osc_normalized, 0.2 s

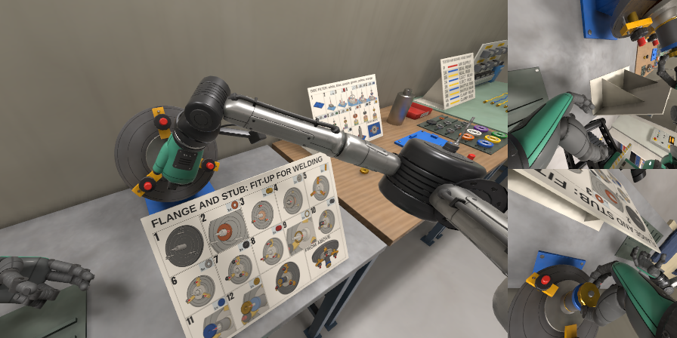R 521 81 253, 84 32 -43, -52 33 -78, 42, tips 15 19 124, 24 76 125, 6 76 125, -9 41 59, -21 40 53. L 324 276 163, -48 -88 7, -46 31 83, 75, tips 15 -2 124, 23 -92 126, 6 -91 125, -10 -40 66, -22 -39 60. Base. Head -10 36. Camera 104 -15 544, 77 -14 -62, -17 -99 1

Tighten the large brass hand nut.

[0.001, -0.004, -0.007, 0.561, 0.218, -0.270, 0.44, 0.000, 0.000, 0.000, 0.000, 0.000, 0.000, 0.000, 0.000, 0.000, 0.000, 0.000, 0.000, 0.000, 0.000, 0.000, 0.000, 0.000, 0.000, 0.000, 0.000, 0.000, -0.56, 0.000, 0.000, 0.000, 0.000, 0.000, 0.000, 0.000, 0.000, 0.000, 0.000, 0.000, 0.000, 0.000, 0.000, 0.000, 0.000, 0.000, 0.000, 0.000, 0.000]
